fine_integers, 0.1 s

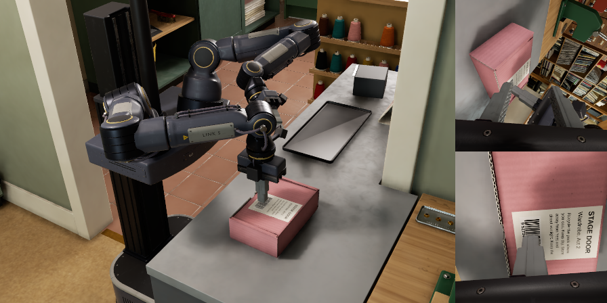R 528 -251 84, 2 1 -100, 100 -2 2, 0. L 474 -81 155, 70 -59 -41, 50 -1 87, 50. Base. Camera 1030 -1142 888, -47 69 -55, 84 53 -4
52839,-25076,8443,22319,21982,312,0,47361,-8133,15503,16626,11235,3497,5021,0,0,0

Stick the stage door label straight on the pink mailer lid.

52539,-25088,7207,22349,22018,317,27,47432,-8110,15457,16616,11243,3513,5021,0,10,0
